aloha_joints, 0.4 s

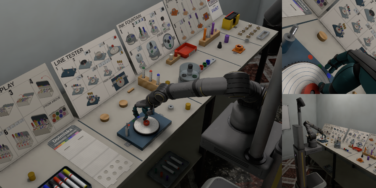R joints -99 47 -69 113 45 23 11, 444 265 895, 0 0 -100, 100 -1 0, 32, tips 12 22 103, 20 67 105, 6 66 105. Torso joints 531. Base. Camera -266 1132 1920, 50 -61 -62, -78 -63 -1
[-1.721, 0.820, -1.205, 1.967, 0.780, 0.401, 0.196, 0.39, 0.012, 0.022, 0.103, 0.020, 0.067, 0.105, 0.006, 0.066, 0.105, 0.531, 0.000, 0.000, 0.000]

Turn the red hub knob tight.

[-1.805, 0.831, -1.238, 2.003, 0.771, 0.410, 0.244, 0.56, 0.009, 0.008, 0.104, 0.020, 0.067, 0.105, 0.006, 0.067, 0.105, 0.531, 0.000, 0.000, 0.000]
